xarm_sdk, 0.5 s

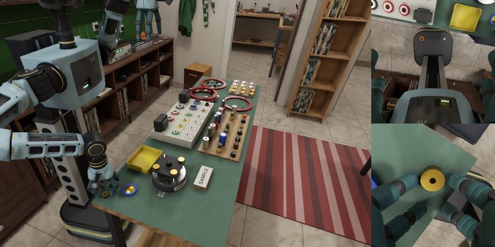R 323 -344 15, 0 -1 -100, -94 -34 0, 30, tips 18 -24 131, 19 22 131, -19 15 129, -19 -15 129. L 412 0 510, 0 0 -100, 0 -100 0, 112, tips 19 66 131, 19 -66 131, -19 -66 131, -19 66 131. Base. Camera 702 -811 680, -14 82 -56, 98 19 3
right.set_servo_cartesian([323.0, -344.4, 14.5, 179.8, -0.4, -70.3])
right.set_gripper_position(226)
right.move_thumb(18.5, -23.6, 130.8)
right.move_index(18.6, 22.3, 130.9)
right.move_middle(-18.6, 14.8, 128.8)
right.move_ring(-18.6, -15.2, 128.7)
left.set_servo_cartesian([411.8, -0.2, 509.9, -179.8, 0.0, 0.0])
left.set_gripper_position(850)
left.move_thumb(18.6, 66.1, 131.0)
left.move_index(18.6, -66.1, 131.0)
left.move_middle(-18.6, -66.1, 131.0)
left.move_ring(-18.6, 66.1, 131.0)
base.move(0.0, 0.0, 0.0)

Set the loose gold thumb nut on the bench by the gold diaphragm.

right.set_servo_cartesian([324.5, -344.4, 25.6, 179.7, -0.3, -72.3])
right.set_gripper_position(90)
right.move_thumb(18.5, -14.3, 127.7)
right.move_index(18.6, 7.8, 125.8)
right.move_middle(-18.6, 5.8, 125.3)
right.move_ring(-18.6, -6.1, 125.4)
left.set_servo_cartesian([412.0, -0.2, 509.9, -179.8, 0.0, 0.0])
